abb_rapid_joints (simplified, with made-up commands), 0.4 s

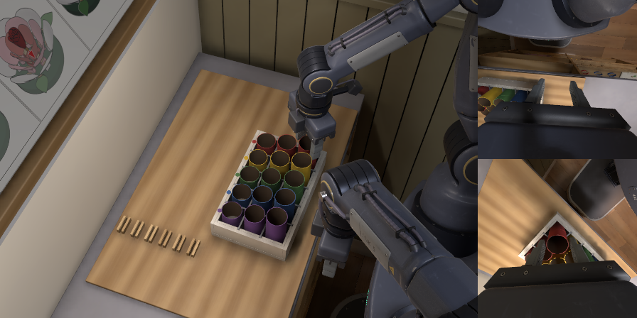R joints -12 16 -2 116 -23 54 -21, 382 -182 117, 0 1 -100, -72 69 1, 49. L joints -39 2 2 124 -16 68 49, 260 91 190, 0 0 -100, 0 100 0, 50. Torso joints 500. Base. Camera 235 605 1183, 21 -54 -82, -94 -34 -1
T_ROB_R: MoveAbsJ [-12.4,16.2,-1.8,115.8,-23.4,54.0,-20.5], v10, fine, tool0;
T_ROB_R: g_MoveTo 49.1;
T_ROB_L: MoveAbsJ [-39.4,2.2,1.8,124.3,-16.4,67.9,49.4], v10, fine, tool0;
T_ROB_L: g_MoveTo 50.0;
Set_torso [500.4];
Set_base [0.0,0.0,0.0];

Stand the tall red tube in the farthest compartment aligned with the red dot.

T_ROB_R: MoveAbsJ [-15.1,10.8,-0.7,110.3,-21.1,65.5,-16.9], v150, fine, tool0;
T_ROB_R: g_MoveTo 62.1;
Set_base [0.1,0.0,0.0];
